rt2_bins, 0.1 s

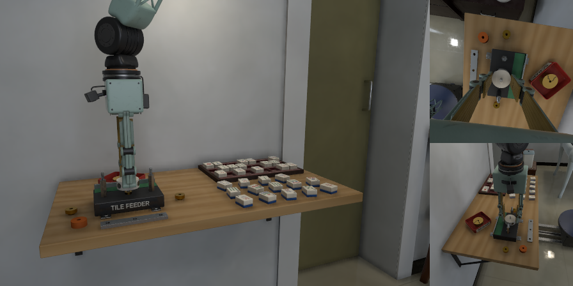R 706 611 85, 0 0 -100, 100 0 0, 55. Camera -105 684 312, 92 -36 -18, -36 -93 0

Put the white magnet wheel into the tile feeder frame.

0 128 128 126 128 128 128 186
